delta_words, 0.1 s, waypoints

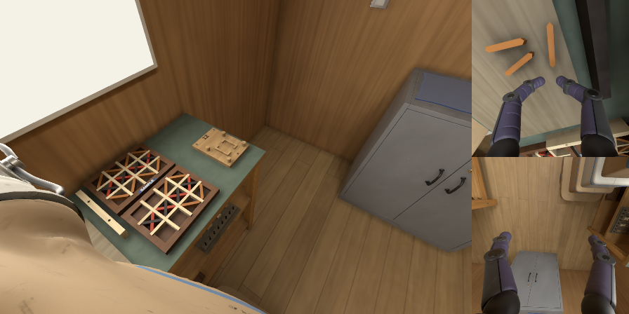R 451 347 -60, 0 100 0, -85 0 52, 126, tips 0 -74 146, 0 74 147. L -593 635 124, 1 100 -1, -55 1 83, 18, tips 0 18 146, 0 -17 147. Base. Head 31 49. Camera 691, 0 75 66, 100 0 0

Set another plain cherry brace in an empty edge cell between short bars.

R right 1 tipaway 0 L left 33 down 3 near 17 ccw 1 tipleft 1 close 1t500500500i500501500 B500500499 E497500
